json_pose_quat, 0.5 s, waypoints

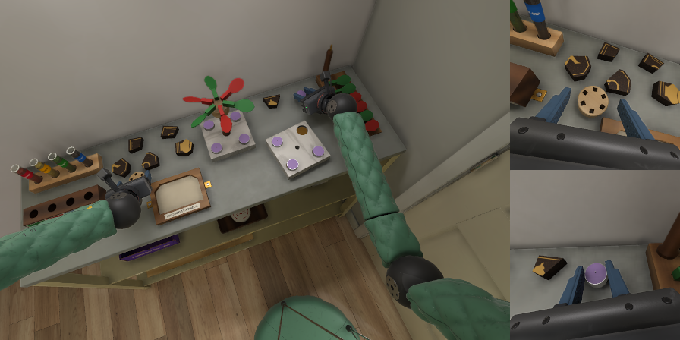R 939 23 889, 72 47 -51, 54 -84 0, 35. L 614 576 916, 68 28 -68, 38 -93 0, 79. Base. Camera 280 160 1696, 41 4 -91, -2 -100 -5
{"right": {"position": [0.939, 0.023, 0.889], "rotation": [0.141, -0.834, -0.245, -0.473], "gripper": 0.035}, "left": {"position": [0.614, 0.576, 0.916], "rotation": [0.076, -0.899, -0.178, -0.394], "gripper": 0.079}, "base": [0.000, 0.000, 0.000]}

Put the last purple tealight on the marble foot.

{"right": {"position": [0.880, 0.026, 0.929], "rotation": [0.169, -0.816, -0.300, -0.464], "gripper": 0.034}}
